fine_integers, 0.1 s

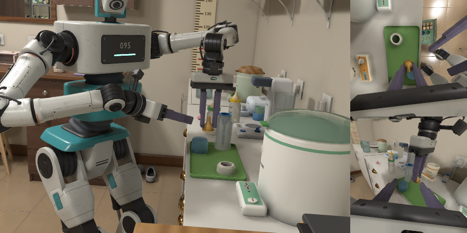R 408 -3 153, 16 93 -32, 99 -17 0, 80. L 462 85 126, 1 0 -100, -70 -72 -1, 29. Base. Camera 1126 -909 453, -61 75 -25, 77 64 6
40796,-265,15261,-15889,-13436,-11357,8038,46212,8452,12649,-29052,11799,-54,2875,0,0,0

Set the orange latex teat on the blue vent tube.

40802,-237,15253,-15900,-13440,-11353,8038,45557,12820,15250,-29921,9494,77,2713,-1,1,1
